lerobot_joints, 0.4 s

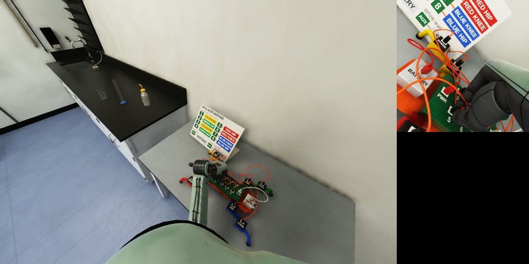R joints 30 1 120 -29 -93 22, 416 -303 108, -19 -9 -98, 42 -91 1, 0, tips 19 39 149, 22 63 151, 8 53 78, -14 51 69. Torso joints 685. Base. Head -24 44. Camera 105 -33 869, 66 -29 -69, -40 -92 0
{"j1.pos": 29.8, "j2.pos": 1.0, "j3.pos": 120.0, "j4.pos": -29.2, "j5.pos": -93.3, "j6.pos": 22.4, "grip.pos": 0, "thumb_x.pos": 19.1, "thumb_y.pos": 39.2, "thumb_z.pos": 149.3, "index_x.pos": 22.3, "index_y.pos": 63.0, "index_z.pos": 150.6, "middle_x.pos": 8.1, "middle_y.pos": 53.3, "middle_z.pos": 77.7, "ring_x.pos": -13.6, "ring_y.pos": 50.9, "ring_z.pos": 68.7, "t1.pos": 684.8, "forward.pos": 0.0, "left.pos": 0.0, "turn_left.pos": 0.0, "pan.pos": -23.8, "tilt.pos": 44.0}

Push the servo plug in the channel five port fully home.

{"j1.pos": 29.7, "j2.pos": 2.7, "j3.pos": 122.1, "j4.pos": -29.5, "j5.pos": -96.7, "j6.pos": 20.6, "grip.pos": 12, "thumb_x.pos": 19.9, "thumb_y.pos": 34.3, "thumb_z.pos": 148.8, "index_x.pos": 20.4, "index_y.pos": 80.9, "index_z.pos": 149.8, "middle_x.pos": 8.1, "middle_y.pos": 52.6, "middle_z.pos": 88.6, "ring_x.pos": -13.5, "ring_y.pos": 48.5, "ring_z.pos": 80.2, "t1.pos": 685.0, "forward.pos": 0.0, "left.pos": 0.0, "turn_left.pos": 0.0, "pan.pos": -23.7, "tilt.pos": 44.0}
